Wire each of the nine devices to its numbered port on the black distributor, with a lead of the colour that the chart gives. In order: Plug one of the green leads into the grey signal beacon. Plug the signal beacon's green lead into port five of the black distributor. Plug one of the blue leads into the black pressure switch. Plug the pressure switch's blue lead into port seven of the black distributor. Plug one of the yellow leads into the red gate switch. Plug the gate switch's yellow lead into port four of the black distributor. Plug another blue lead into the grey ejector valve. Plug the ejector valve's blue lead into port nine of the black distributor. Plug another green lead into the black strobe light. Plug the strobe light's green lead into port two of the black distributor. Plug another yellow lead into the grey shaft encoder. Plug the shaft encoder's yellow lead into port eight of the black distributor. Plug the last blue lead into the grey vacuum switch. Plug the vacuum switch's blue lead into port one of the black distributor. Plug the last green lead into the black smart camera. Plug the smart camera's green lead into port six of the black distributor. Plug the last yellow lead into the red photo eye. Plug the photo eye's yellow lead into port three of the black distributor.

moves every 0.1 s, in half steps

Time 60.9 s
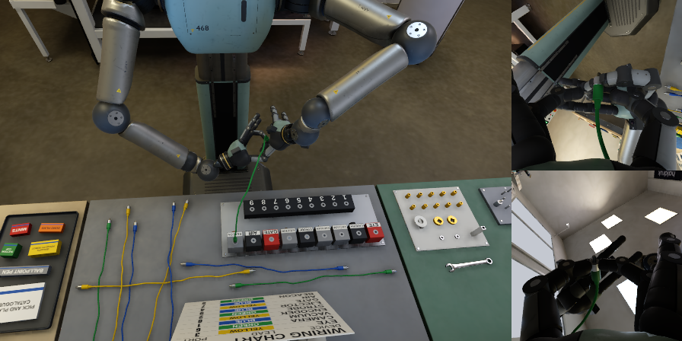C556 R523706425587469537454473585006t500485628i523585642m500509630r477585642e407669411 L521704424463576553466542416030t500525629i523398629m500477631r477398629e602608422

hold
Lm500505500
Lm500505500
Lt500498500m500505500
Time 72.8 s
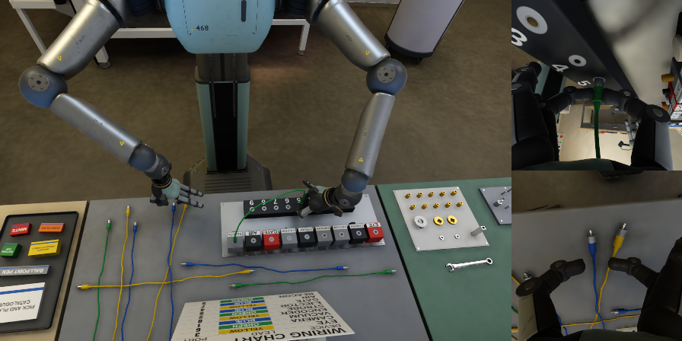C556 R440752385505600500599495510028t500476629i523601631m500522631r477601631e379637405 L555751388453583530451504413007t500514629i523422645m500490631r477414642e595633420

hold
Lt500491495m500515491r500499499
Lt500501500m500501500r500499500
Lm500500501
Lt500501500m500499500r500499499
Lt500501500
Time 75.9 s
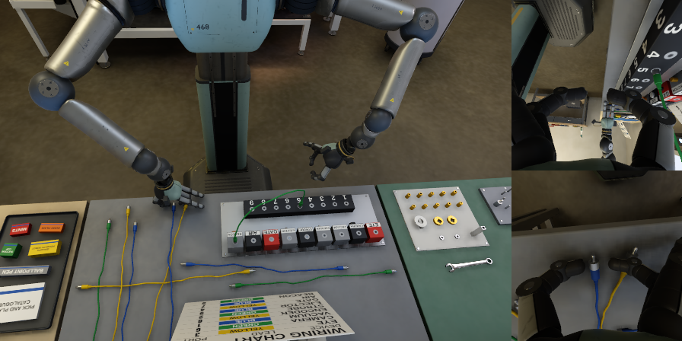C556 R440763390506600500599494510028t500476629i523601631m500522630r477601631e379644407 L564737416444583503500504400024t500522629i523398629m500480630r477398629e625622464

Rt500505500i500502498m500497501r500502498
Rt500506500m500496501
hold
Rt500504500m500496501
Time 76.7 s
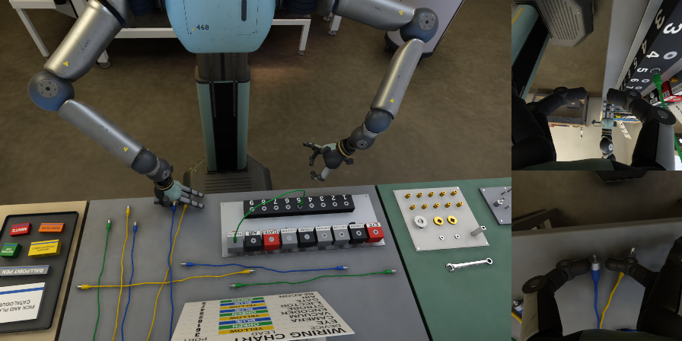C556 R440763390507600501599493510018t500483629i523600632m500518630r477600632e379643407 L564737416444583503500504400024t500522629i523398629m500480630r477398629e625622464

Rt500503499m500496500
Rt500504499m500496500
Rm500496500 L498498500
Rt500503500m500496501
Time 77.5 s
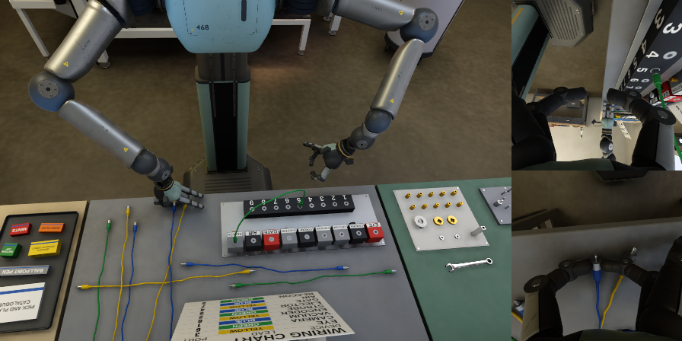C556 R439763390506600501599494510008t500486628i523599633m500512629r477600631e379644407 L564737416444583503500504400024t500522629i523398629m500480630r477398629e625622464

R498484502r500496503
R498474500i500501499
R498464500m500495498
R500458502t500504498m500494497r500497503e493474493
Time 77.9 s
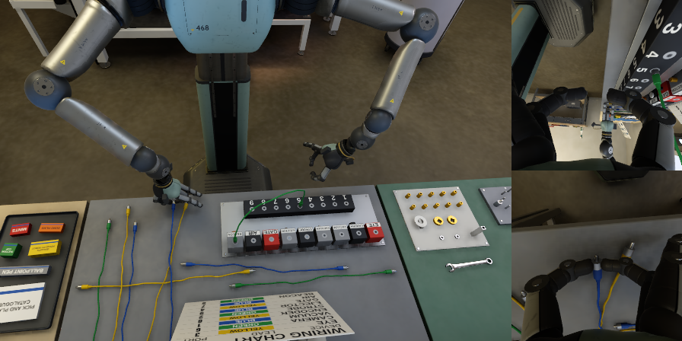C556 R439758390505600500599495510008t500487628i523595636m500512629r477597634e378641407 L564737416444583503500504400024t500522629i523398629m500480630r477398629e625622464

R498468502i500503498m500493497r500497502
R498484500t500505497m500492496r500497502
Rt500506497i500502498m500491496r500499501
Rm500490495r500498501
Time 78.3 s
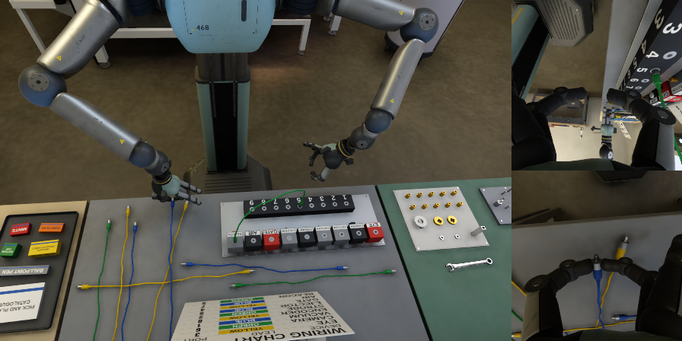C556 R439754390505600501599495510008t500487628i523597634m500512630r477594636e377638406 L564737416444583503500504400024t500522629i523398629m500480630r477398629e625622464

Rt500507497i500499500r500497502
Rt500508496i500496503m500488494r500499501
Ri500494504m500488493r500498501
Rt500509495m500486492 L498500502
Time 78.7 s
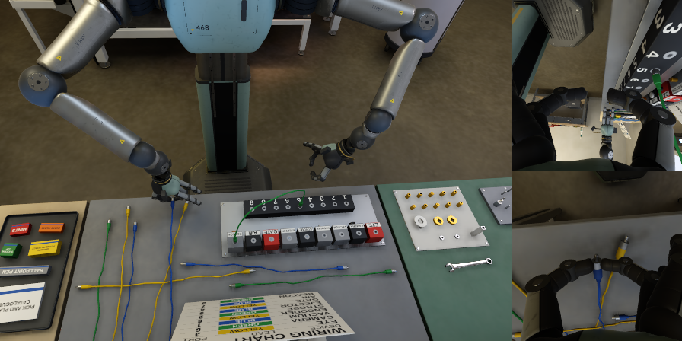C556 R439754390505600501599495510007t500487629i523593636m500512630r477593637e377638406 L564737416444583503500504400024t500522629i523398629m500480630r477398629e625622464

Ri500496503r500499500
Rt500510494i500497502m500485491r500498501
L498498502
Ri500498501m500483490r500497502
R498492502502502498500t500511493i500498501m500482489r500497502 L492498502t500502500m500498500
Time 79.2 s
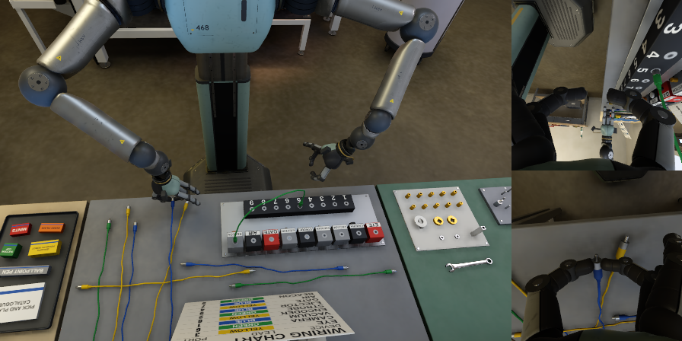C556 R439754390505600501599495510007t500488629i523588640m500512630r477589639e377638406 L564737416444583503500504400024t500522629i523398629m500480630r477398629e625622464

R499458506506508489500 L455494499500494498500t500504500m500496500
R500424508512514479500t500512493i500498501m500481488r500497502 L416490497500488498500
R498408511515518473500 L396488499500484498500m500498500e490510469
R498406511517520472500t500513492i500497501m500480487r500497501 L393488497500484498500
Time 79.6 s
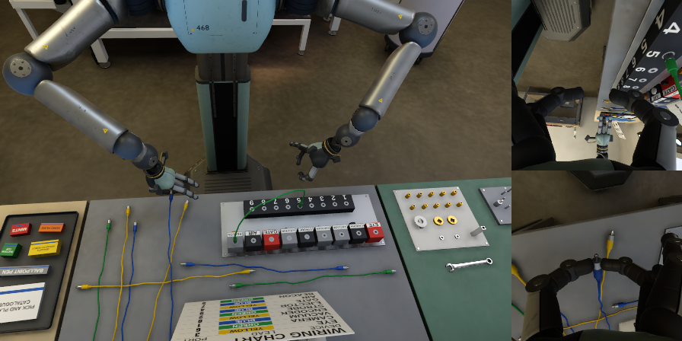C556 R440740392518598507598481500007t500488629i523587641m500512630r477586641e367632411 L550736415445584499508504400031t500525629i523398629m500476630r477398629e624624460

R500406510517520472500t500513491i500497501m500479486r500498501 L395486495498486498500
R502406510517520472500e455462540 L397488494498486498500
R502408512517518474500t500514490i500498501m500478484r500498501e456462544 L399490496500484498500
R502406510517518474500e459466547 L397488496500484498500
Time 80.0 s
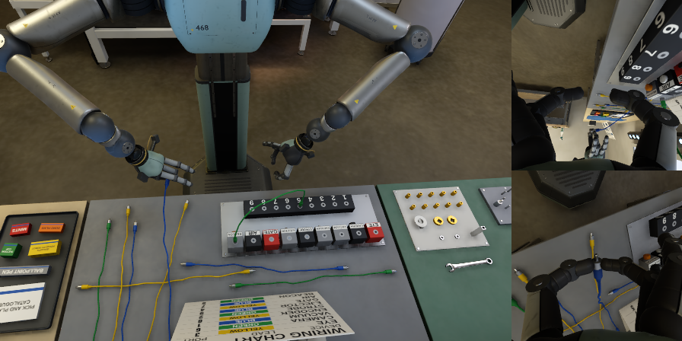C556 R441720394539591514591464482007t500488629i523583642m500512630r477584642e356623421 L527733413447585492519503402031t500525629i523398629m500476630r477398629e619629450

R500408510517520472500t500515490i500498502m500476483r500497501e460472553 L398488498500486500500
R500410512517520472500e464476552 L397488496498486500500
R500406512517518472500t500516489i500498502m500475482r500498501e468478551 L395488495498484498500
R502406512517518472500e471480551 L397488496500484498500
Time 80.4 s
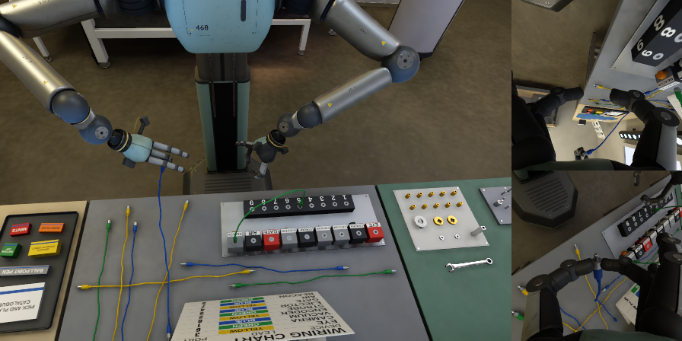C556 R441700396559579517579450464007t500488629i523582643m500512630r477581643e348618433 L505731412449585486530502405032t500525629i523398629m500476630r477398629e609636436

R502406512517520472500t500517488i500498501m500474480r500498501 L400488492500486498500
R503408514517520474500 L406490488498486498500
R503410514515518474500r500498501 L414490479498486498500
R505408513515518473500 L423490464500486498500e419514441
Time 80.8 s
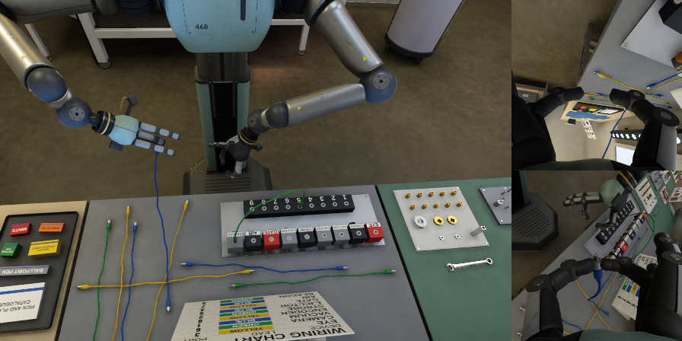C556 R442679398575564516561441447007t500488629i523580644m500512630r477580644e342613446 L484729408452586480540501408032t500525629i523398629m500476630r477398629e592643422

R505412513517518472500i500499500r500498501 L438492447500486498500e427504450
R505414513517518472500 L448494433500484498500e434500458
R502422512513518475500 L456494425500486498500e440496467
R503430516514516477500i500499500m500474479 L461494420500486498500e439494470
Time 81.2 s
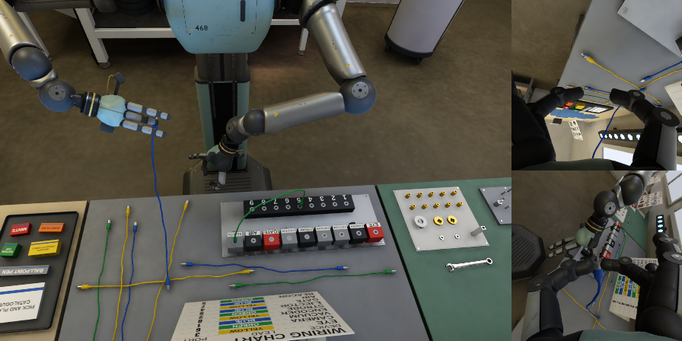C556 R442661400588546511541438433007t500488629i523579645m500512630r477578645e338610459 L471728394456586475550501413032t500525629i523398629m500476630r477398629e577643412

R501436516512514479500 L463494418500486500500
R501442514511514482500 L464494422500486500500
R502466508505508487500 L479496455
R503488504 L493496487
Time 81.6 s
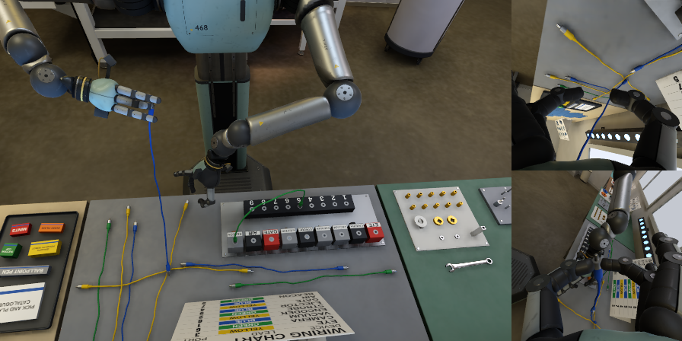C556 R442649402594534505527439425007t500488629i523578645m500512630r477578645e337608469 L464727379459587472557501418032t500525629i523398629m500476630r477398629e566642408

L502498502
R505498503500500500500
R503500504
hold
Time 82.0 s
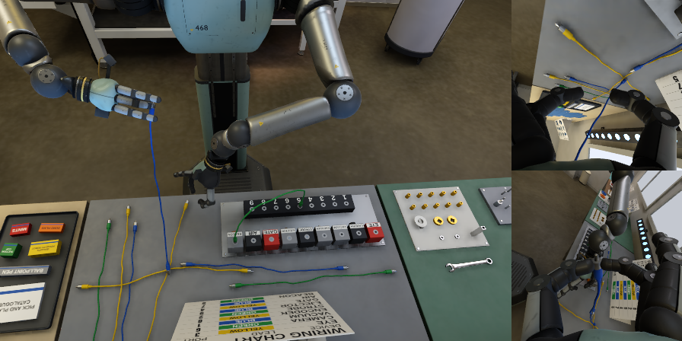C556 R443649402594534506526439425007t500488629i523578645m500512630r477578645e337609469 L464727378459587472557500418032t500525629i523398629m500476630r477398629e566642408

hold
R503500504 L503498504
hold
hold
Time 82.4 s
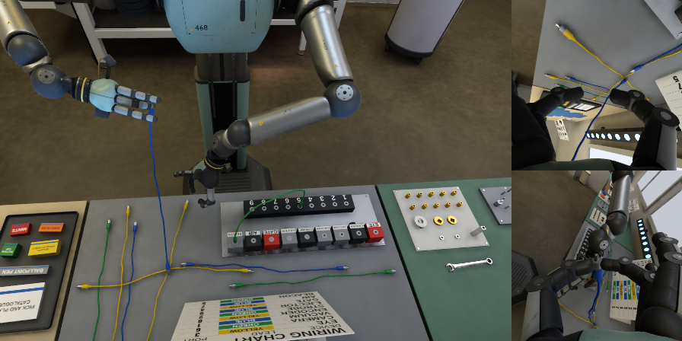C556 R443649402594534506526439425007t500488629i523578645m500512630r477578645e337609469 L464727379459587472557500418032t500525629i523398629m500476630r477398629e567642408

hold
hold
hold
R505488464506508499500
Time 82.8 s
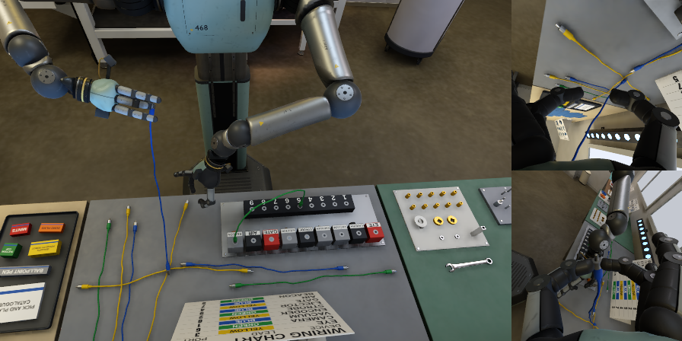C556 R443649403594534506526439425007t500488629i523578645m500512630r477578645e337609469 L464727379459587472557500418032t500525629i523398629m500476630r477398629e567642408

R511476424512514498500
R514472407511516496500
R514474409511516496500
R513472414511516496500
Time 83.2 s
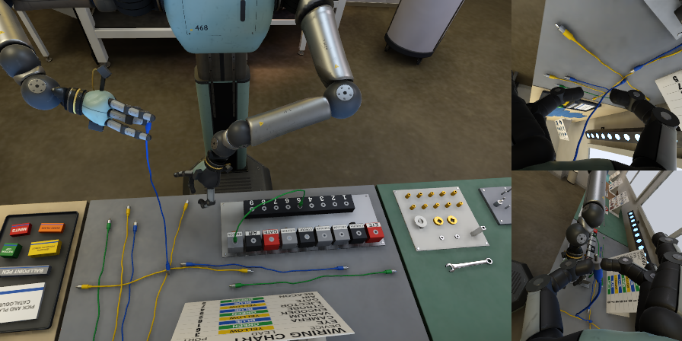C556 R445645384595531498516446418007t500488629i523578645m500512630r477578645e339611457 L464728378459587472557500418032t500525629i523398629m500476630r477398629e567642408

R513470414511516496500
R513472414511516496500e516500440
R513472412511518496500
R513470412511518496500
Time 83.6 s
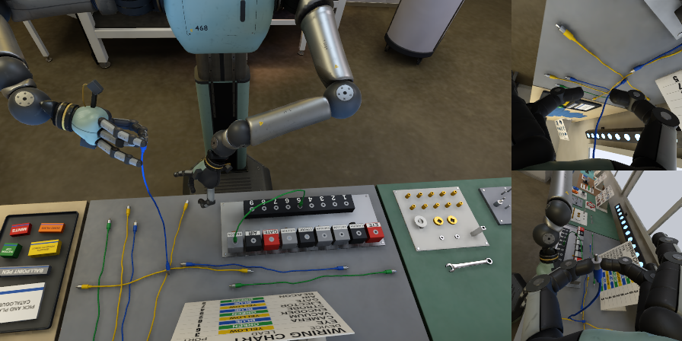C556 R447638364595529490505453412007t500488629i523578645m500512630r477578645e342611444 L464727379459587472557500418032t500525629i523398629m500476630r477398629e567642408

R513474412511516496500
R513472414511516496500
R513472414511518496500
R514472416511516496500
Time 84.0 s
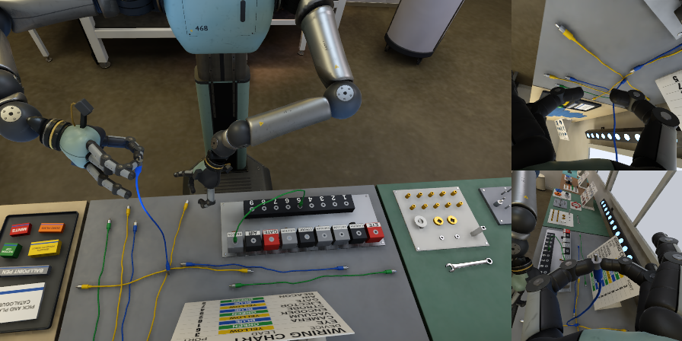C556 R450633344594527481492462408007t500488629i523578645m500512630r477578645e348611431 L464727378459587472557500418032t500525629i523398629m500476630r477398629e567642408

R511470424509514496500
R509464451505510497500
R506460480502506500500
R504458497
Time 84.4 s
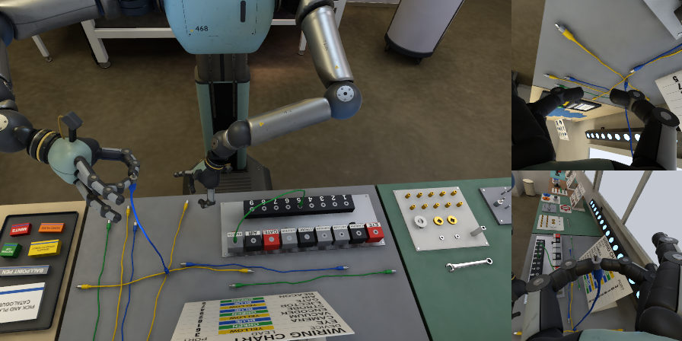C556 R451626332593526476485467407007t500488629i523578645m500512630r477578645e353611424 L464727378459587472557501418032t500525629i523398629m500476630r477398629e567642408

R501460506
R504476522e493486507
R507490533
R506496542
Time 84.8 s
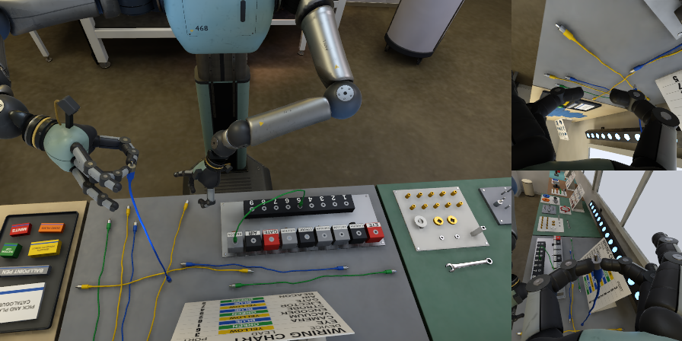C556 R452621335593526475485467407007t500488629i523578645m500512630r477578645e351608426 L464727379459587472557500418032t500525629i523398629m500476630r477398629e567642408

R505498544
R507498544
R507498544
R508498541
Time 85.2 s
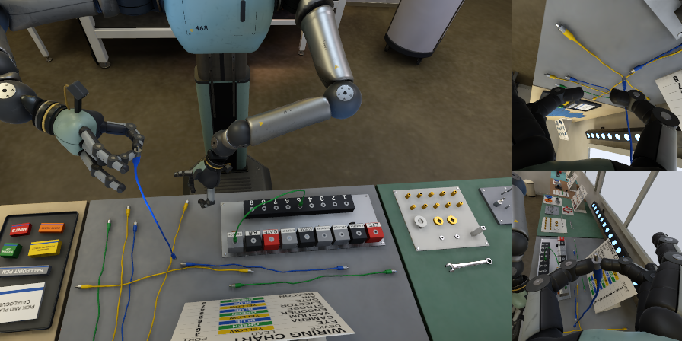C556 R453621344593526475485467407007t500488629i523578645m500512630r477578645e348609432 L464727379459587472557500418032t500525629i523398629m500476630r477398629e567642408

R508498541
R506498542
R507498544
R507498544
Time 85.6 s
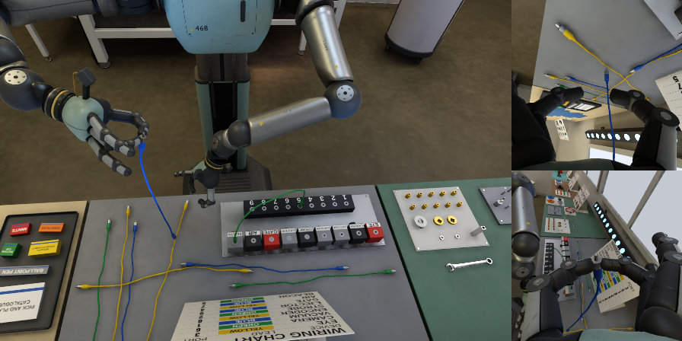C556 R454621352593526475485467407007t500488629i523578645m500512630r477578645e345609437 L464727379459587472557500418032t500525629i523398629m500476630r477398629e567642408

R506498542
R506498542
R508500539
R505512525
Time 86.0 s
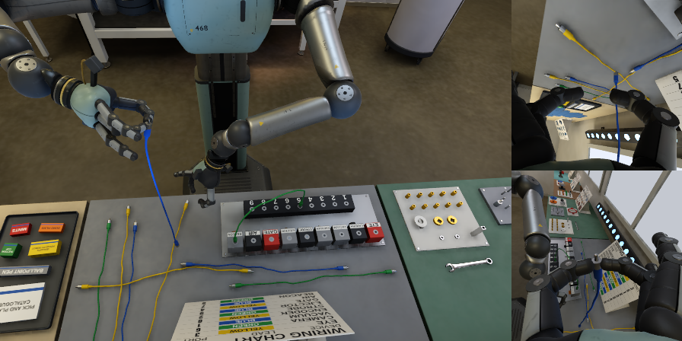C556 R455621361593526475485467407007t500488629i523578645m500512630r477578645e343609443 L464727379459587472557500418032t500525629i523398629m500476630r477398629e567642408

R502524510 L500502498500498500500
R502530502 L491518486498496500500
R505528503 L480536473498492500500
R512516510 L477544466498490500500
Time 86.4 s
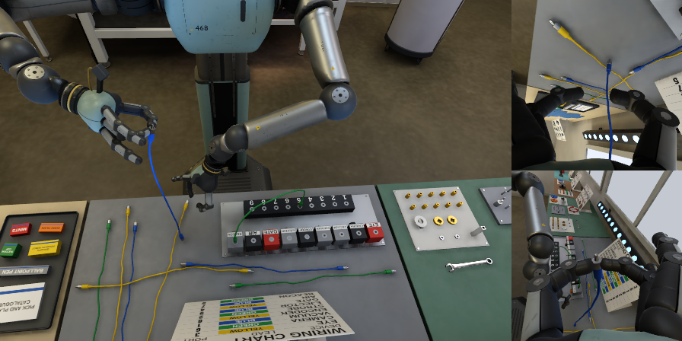C556 R455627362593526475485467407007t500488629i523578645m500512630r477578645e342611444 L462732375460587470560500420032t500525629i523398629m500476630r477398629e563645408

R522502518 L477544466498490502500
R527496523 L477544468498490502500
R527496523 L477544468496490503500
R517496515 L477544468496490503500
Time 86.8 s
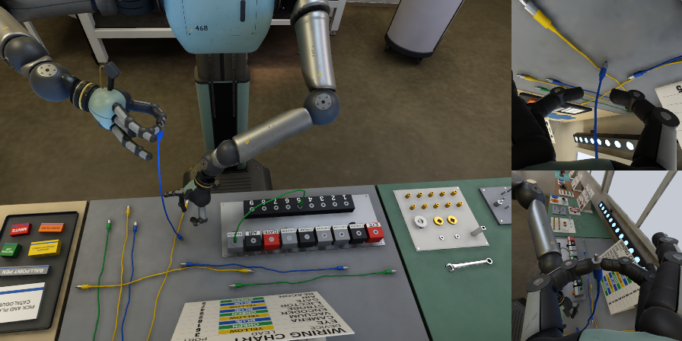C556 R459628365593526475485467407007t500488629i523578645m500512630r477578645e342611443 L456742367461586466566500425032t500525629i523398629m500476630r477398629e554651409

L480542473498492500500e452518506
L481540477498492500500e452516506
L482536483498492502500
L492522491498494502500
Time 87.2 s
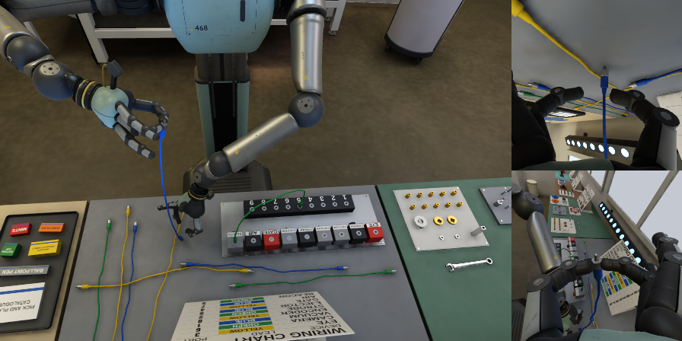C556 R460628366593526475485467407007t500488629i523578645m500512630r477578645e343611443 L452751362463585463570500429032t500525629i523398629m500476630r477398629e544655411

hold
hold
hold
hold
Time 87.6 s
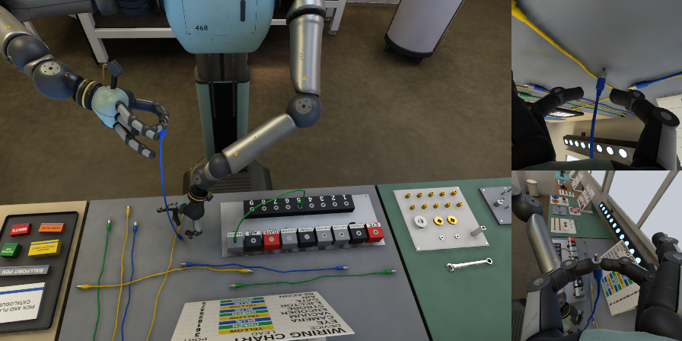C556 R460627366593526475485467407007t500488629i523578645m500512630r477578645e343611443 L452752361463585462571500430032t500525629i523398629m500476630r477398629e544656411

hold
Rt500516489m500473478
R503496504
hold
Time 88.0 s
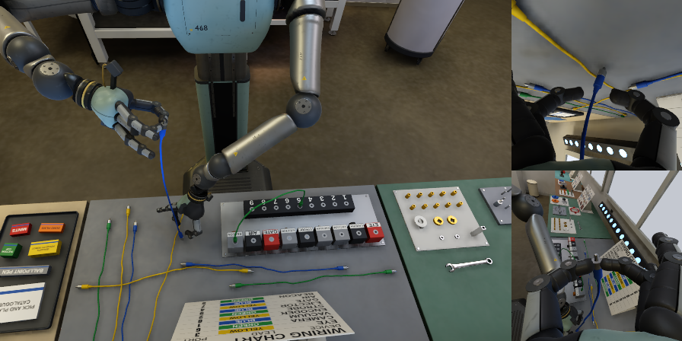C556 R460627366593526475485467407007t500488629i523578645m500512630r477578645e343611443 L452752361463585462571500430032t500525629i523398629m500476630r477398629e544656411

hold
hold
L500498500
L500504498496500499500
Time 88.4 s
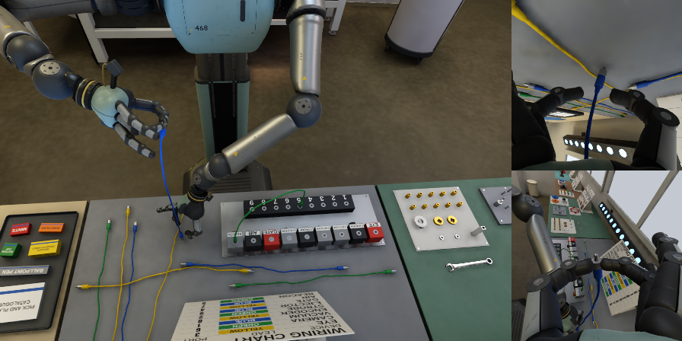C556 R460627366593526475485467407007t500488629i523578645m500512630r477578645e343611443 L452752361463585462571500430032t500525629i523398629m500476630r477398629e544656411

L496516493491500496500
L494524489489500494500
L493524487487500495500
L496520493489500496500
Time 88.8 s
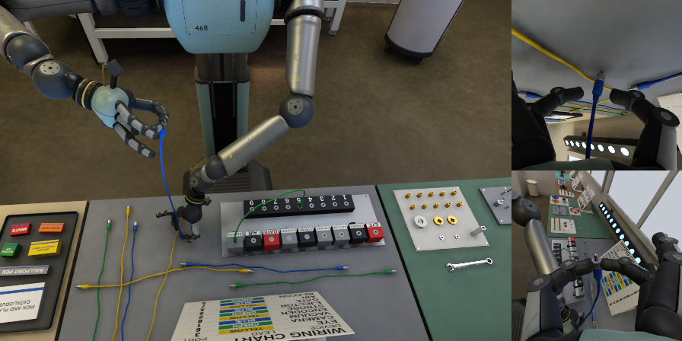C556 R460627366593526475485467407007t500488629i523578645m500512630r477578645e343611443 L450757358466583456571492430032t500525629i523398629m500476630r477398629e539658412

L500508498
hold
hold
Lt500495500m500503500
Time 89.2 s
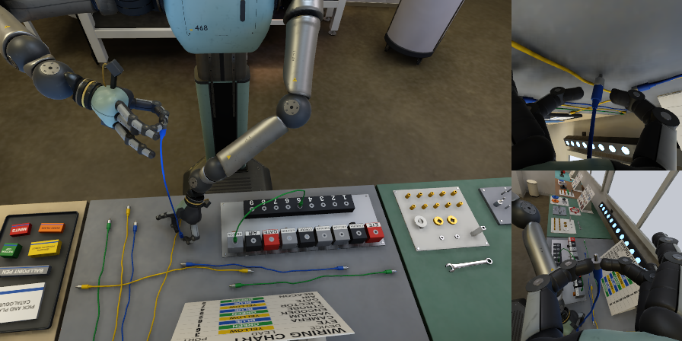C556 R460627366593526475485467407007t500488629i523578645m500512630r477578645e343611443 L450758358466582454571490430032t500525629i523398629m500476630r477398629e537659413

Lt500494500m500505500
hold
Lm500505500
Lt500498500m500505500
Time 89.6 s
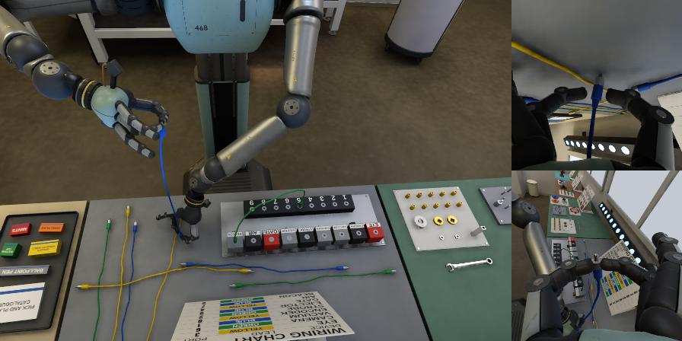C556 R460627366593526475485467407007t500488629i523578645m500512630r477578645e343611443 L450758358466582454571490430022t500520629i523398629m500481630r477398629e537659413

Lt500498500m500505500
Lt500497500m500505500
Lt500497500m500505500
Lt500496500m500505500
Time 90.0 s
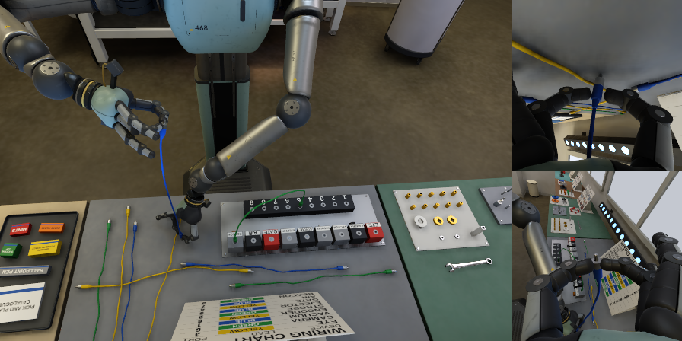C556 R460627366593526475485467407007t500488629i523578645m500512630r477578645e343611443 L450758358466582454571490430014t500518629i523398629m500486630r477398629e538659413

Lt500496500m500505500
Lt500496500m500505500
Lt500495496i500502502m500509494r500502502
Lt500489492i500504504m500519486r500505504
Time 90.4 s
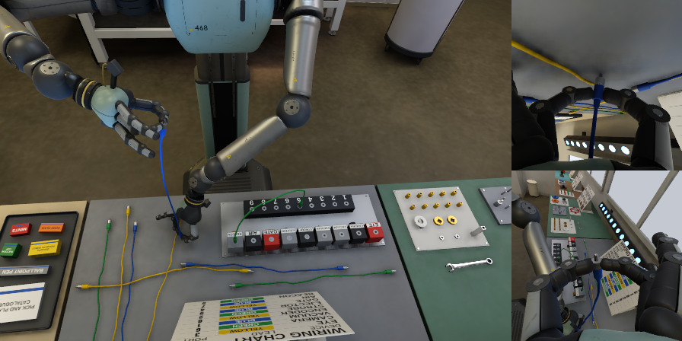C556 R460627366593526475485467407007t500488629i523578645m500512630r477578645e343611443 L450758358466582454571490430009t500516630i523398629m500489631r477398629e538659413

Lt500484488i500506505m500525479r500506505
Li500506505m500524482r500506505
Lt500483490i500506505m500525482r500506505
Li500506505r500507505
